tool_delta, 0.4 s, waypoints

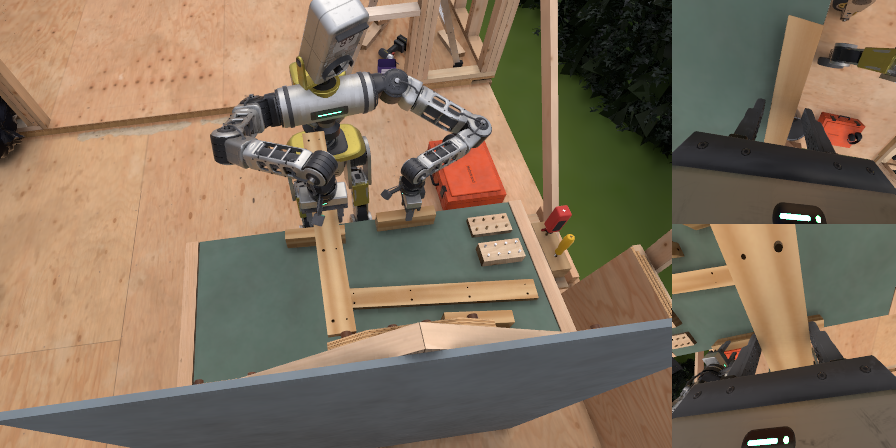R -64 936 588, -1 100 1, -99 0 -14, 63. L 188 1212 790, 0 100 0, -13 0 99, 52. Base. Camera 1317, -3 85 52, 100 4 0

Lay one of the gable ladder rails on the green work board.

R484424500500501465485 L500500500500500500500 B500500500
